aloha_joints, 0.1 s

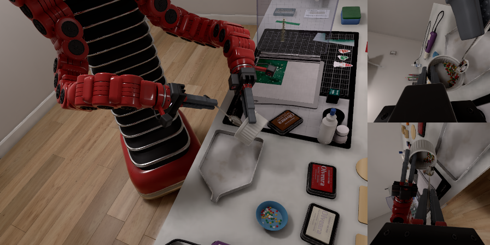R joints -34 10 24 23 -92 26 61, 557 191 128, 9 84 -53, -28 -49 -82, 7. L joints 18 4 22 28 79 -17 -102, 666 253 129, 89 -34 -31, -38 -16 -91, 9. Torso joints 605. Camera 1073 23 646, -68 10 -72, 34 92 -19
[0.322, 0.067, 0.384, 0.482, 1.386, -0.289, -1.783, 0.11, -0.593, 0.175, 0.411, 0.395, -1.599, 0.455, 1.058, 0.08, 0.605]

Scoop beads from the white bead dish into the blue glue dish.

[0.324, 0.067, 0.384, 0.483, 1.388, -0.289, -1.785, 0.00, -0.595, 0.212, 0.358, 0.328, -1.574, 0.472, 0.993, 0.00, 0.605]
